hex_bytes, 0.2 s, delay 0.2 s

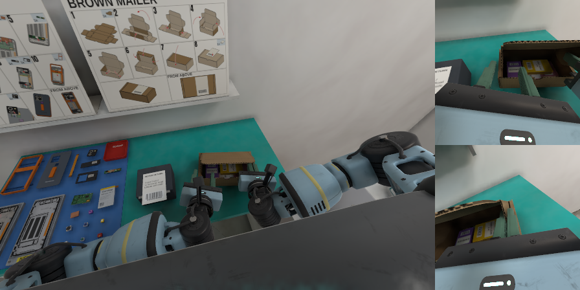R 123 530 377, -1 30 95, 100 7 -1, 2. L -46 505 310, 0 35 94, 98 21 -7, 46. Base. Head -13 49. Camera 616, 0 75 66, 100 0 0

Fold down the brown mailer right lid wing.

800800800800800800F9E8F984076577B76CC127D6800800800800800
